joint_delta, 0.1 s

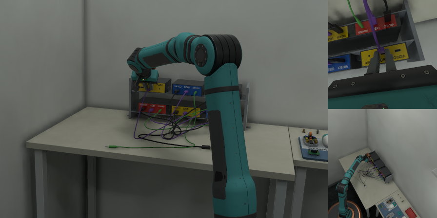R joints -40 12 92 -46 44 65, 774 462 172, 76 0 -65, 0 100 -1, 15. Camera -1082 0 565, 95 20 -25, 21 -98 4

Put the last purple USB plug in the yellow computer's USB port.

R504506491508501489485
